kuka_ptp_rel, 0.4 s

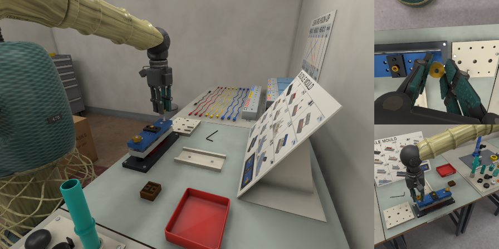R joints 121 19 73 106 -63 -77 -73, 623 102 139, -1 1 -100, 45 89 0, 25. Torso joints 417. Camera 896 -526 372, -25 88 -41, 97 26 -2

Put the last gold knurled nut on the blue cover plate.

PTP_REL {A1 2.92, A2 -2.18, A3 -2.88, A4 3.95, A5 -7.94, A6 1.68, A7 6.06}
GRIP(0.1)
